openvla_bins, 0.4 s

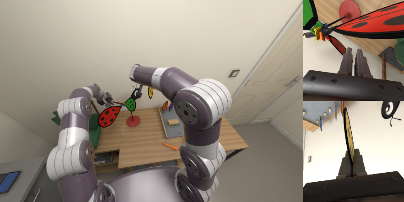R 0 -110 626, 23 -1 97, -95 -21 23, 7. L -326 26 819, 15 43 89, -87 49 -9, 12. Base. Camera 933, 0 -72 -69

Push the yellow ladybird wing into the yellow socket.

53 111 138 128 98 98 0 128 128 128 128 128 128 32 128 128 128
